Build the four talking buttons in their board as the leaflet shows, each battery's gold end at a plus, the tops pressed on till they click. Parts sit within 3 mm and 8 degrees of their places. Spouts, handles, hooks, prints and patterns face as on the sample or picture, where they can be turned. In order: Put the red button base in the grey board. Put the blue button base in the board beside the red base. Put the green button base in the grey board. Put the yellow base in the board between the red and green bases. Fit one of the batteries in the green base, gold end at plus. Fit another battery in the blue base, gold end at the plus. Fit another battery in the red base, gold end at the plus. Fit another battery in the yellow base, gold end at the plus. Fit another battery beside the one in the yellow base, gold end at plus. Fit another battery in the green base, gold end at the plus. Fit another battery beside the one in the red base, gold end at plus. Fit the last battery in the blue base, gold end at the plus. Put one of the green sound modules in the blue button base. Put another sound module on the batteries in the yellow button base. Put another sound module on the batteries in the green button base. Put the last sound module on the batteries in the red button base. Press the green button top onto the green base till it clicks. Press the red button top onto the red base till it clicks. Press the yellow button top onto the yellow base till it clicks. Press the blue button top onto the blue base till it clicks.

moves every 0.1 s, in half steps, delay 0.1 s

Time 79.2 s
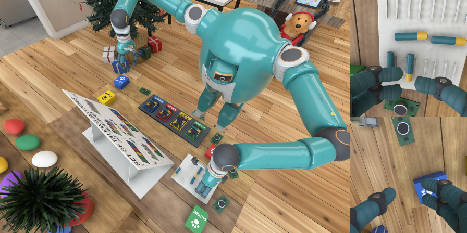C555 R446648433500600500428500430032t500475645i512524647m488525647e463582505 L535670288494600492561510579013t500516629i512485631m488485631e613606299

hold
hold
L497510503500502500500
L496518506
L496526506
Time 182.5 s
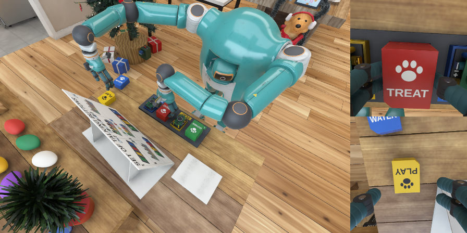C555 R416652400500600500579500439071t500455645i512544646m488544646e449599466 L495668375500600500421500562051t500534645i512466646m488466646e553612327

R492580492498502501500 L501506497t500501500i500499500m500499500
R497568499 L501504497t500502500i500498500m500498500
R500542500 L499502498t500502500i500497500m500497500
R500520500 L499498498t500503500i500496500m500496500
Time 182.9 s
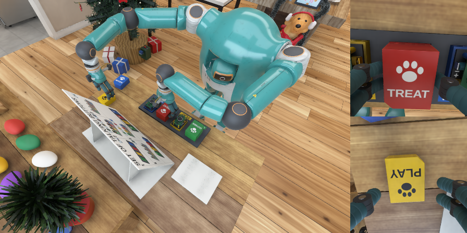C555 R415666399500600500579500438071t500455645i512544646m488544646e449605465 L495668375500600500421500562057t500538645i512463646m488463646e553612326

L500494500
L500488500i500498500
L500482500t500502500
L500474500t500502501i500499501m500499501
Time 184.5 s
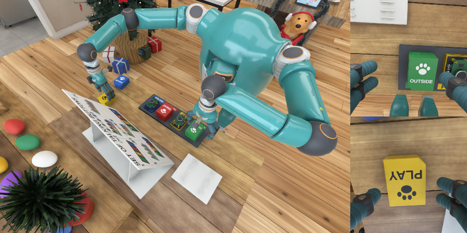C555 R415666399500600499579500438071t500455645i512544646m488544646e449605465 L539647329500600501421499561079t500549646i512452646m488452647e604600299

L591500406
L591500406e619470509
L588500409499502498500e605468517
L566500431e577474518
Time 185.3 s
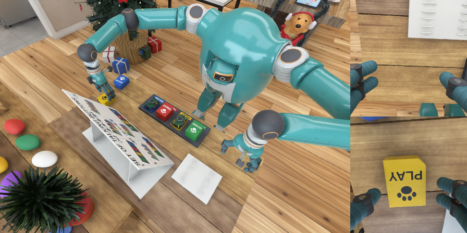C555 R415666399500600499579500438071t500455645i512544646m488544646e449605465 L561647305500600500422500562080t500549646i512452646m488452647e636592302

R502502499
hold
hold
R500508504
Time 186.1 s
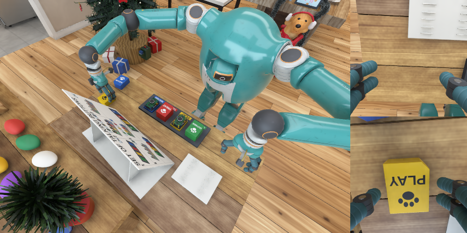C555 R415671400500600500579500438071t500456645i512544646m488543646e449607466 L561647306500600500422500562080t500549646i512452646m488452647e636592302

R500518500t500503500i500497500m500497500
R500512500t500505500i500495500m500495500
R500508500t500505500i500495500m500495500
Ri500495500m500495500
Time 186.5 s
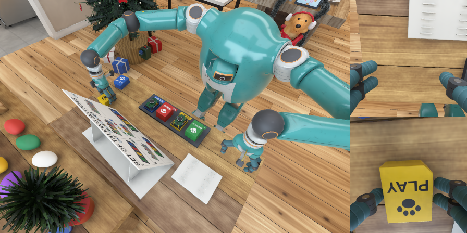C555 R415674400500600500579500438059t500462645i512538647m488538646e450609466 L561647306500600500422500562080t500549646i512452646m488452647e636592302

Rt500505500i500495500m500495500
Rt500499500i500499500m500500501
Rt500510498i500493499m500493499
Rt500521495i500485497m500485497
R500494500t500529491i500479495m500478495e497490499
R500484500t500527492
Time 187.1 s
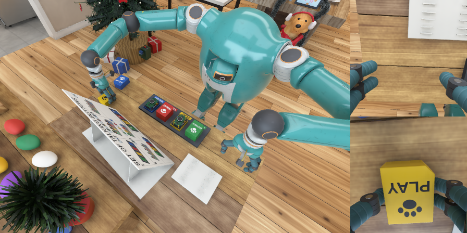C555 R415674400500600500579500438052t500466645i512535646m488535646e449608466 L561648306500600500422500562080t500549646i512452646m488452647e636593302

R500472500t500528492i500477495m500477495
R502460499
R516452496
R536446487
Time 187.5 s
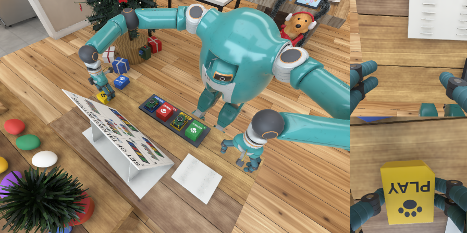C555 R417666400500600499579500438052t500466645i512535646m488535647e449604467 L561647306500600500422500562080t500549646i512452646m488452647e636593302

R571452472
R602462459
R618482455502500499500
R618494455e500498470
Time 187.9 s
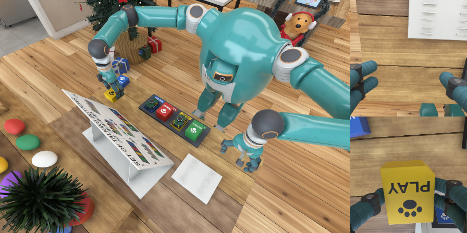C555 R436658392500600500579500438052t500466645i512535646m488535647e449602465 L561647306500600500422500562080t500549646i512452646m488452647e636593302

R618500455e501500461
R618500455
R618500455
R616500456
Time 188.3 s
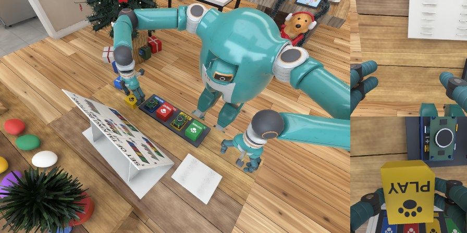C555 R462658381500600500579500438052t500466645i512535646m488535647e450603455 L561647306500600500422500562080t500549646i512452646m488452647e636593302

R616500456
R616500456
R618500455
R618500455e534504410
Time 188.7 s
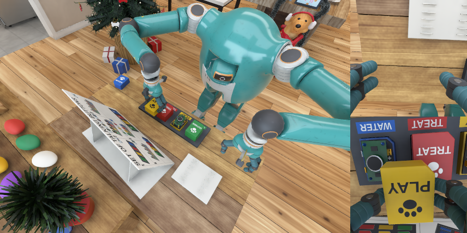C555 R487658371500600500579500438052t500466645i512535646m488535647e454606437 L561647306500600500422500562080t500549646i512452646m488452647e636593302

R618498455
R610500458
R585502469
R551500481
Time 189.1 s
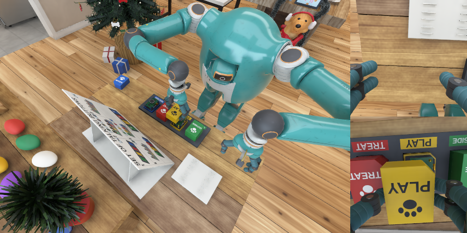C555 R510658362499600500579500438052t500466645i512535646m488535647e463607419 L561648305500600500422500562080t500549646i512452646m488452647e636593302

R522500491
R506500498499500498500
R500498500
hold
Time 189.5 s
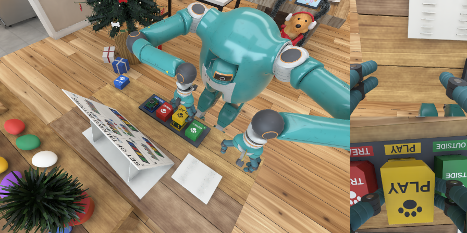C555 R513658361500600500579500438052t500466645i512535646m488535647e464607417 L561647306500600500422500562080t500549646i512452646m488452647e636593302

R498500501
R494504500
R489508500
R489518500
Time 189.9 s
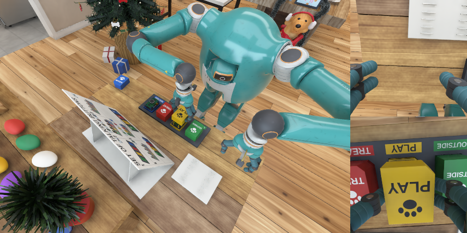C555 R512659361500600500579500438052t500466645i512535646m488535647e464608418 L561647306500600500422500562080t500549646i512452646m488452647e636593302

R493526499500498500500
R496530500
R500530500
R500526500
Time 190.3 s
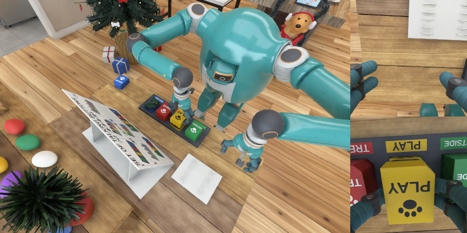C555 R511665361500600500579500439052t500466645i512535646m488535647e464611419 L561647306500600500422500562080t500549646i512452646m488452647e636593302

R500520500
R500514500
R500510500
R500506500
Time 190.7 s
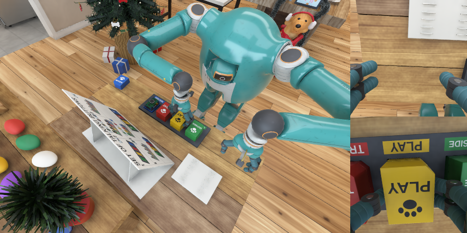C555 R511669361500600500579500439052t500466645i512535646m488535646e464613419 L561647306500600500422500562080t500549646i512452646m488452647e636593302

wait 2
R500506500t500531489i500475494m500474493
R500508500t500532489i500474494m500473493
R500514500
R500520500
R500524500
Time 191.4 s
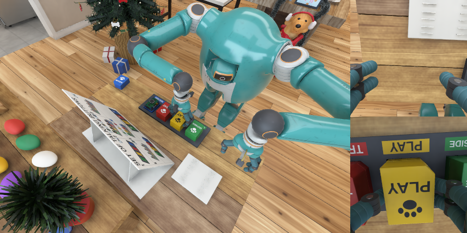C555 R511669361500600499579499439051t500466645i512535646m488535646e464613419 L561647306500600500422500562080t500549646i512452646m488452647e636592302

R500528500
R500528500
R500530500
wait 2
R498520501
R498512501t500526493i500481496m500481496
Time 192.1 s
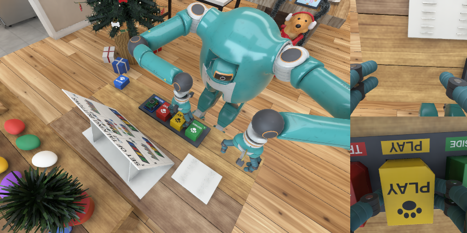C555 R511669361500600499579499439051t500466645i512534646m488534646e464614419 L561648306500600500422500562080t500549646i512452646m488452647e636593302

R498510501t500509498i500493499m500493499
R500506500t500499500i500501500m500501500
R500504500t500498500i500502500m500502500
R498502501t500497500i500503500m500503500
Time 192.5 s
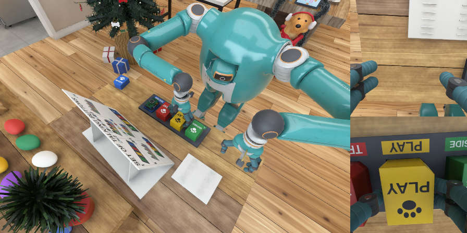C555 R511669361500600500579500439056t500463645i512536646m488536646e464614419 L561647306500600500422500562080t500549646i512452646m488452647e636593302

R498498501t500497500i500504500m500504500
R500494500t500496500i500504500m500504500
R500488500t500497501
R500484500i500501501m500501501
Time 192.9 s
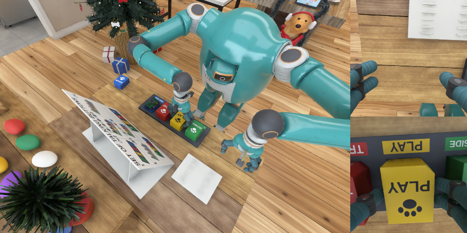C555 R511668361500600500579500439064t500459645i512540646m488540646e464613419 L561647306500600500422500562080t500549646i512452646m488452647e636592302

R500474500
R498466501500502500500
R489462509500512500500
R474468522502526499500t500496500i500504500m500504500e481476523
